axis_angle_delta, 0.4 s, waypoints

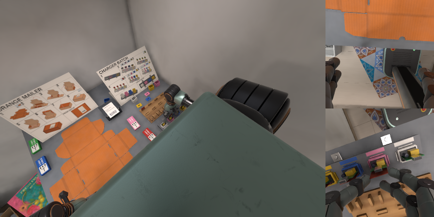R 339 -349 86, -1 0 -100, 27 96 0, 21, tips 0 -24 145, 12 22 147, -12 7 146. L 250 269 141, 0 0 -100, 0 -100 0, 126, tips 0 75 145, 12 -74 147, -12 -74 147. Base. Camera 98 -47 816, 36 -35 -86, -69 -72 0

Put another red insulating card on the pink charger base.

right position: 0.2 0.0 -1.0; rotation: 0.23 0.72 -0.66 1.5; gripper: 2.0; thumb: 0.0 0.1 0.0; index: 0.0 -0.1 0.0; middle: 0.0 0.1 0.0
left position: 0.0 0.0 0.0
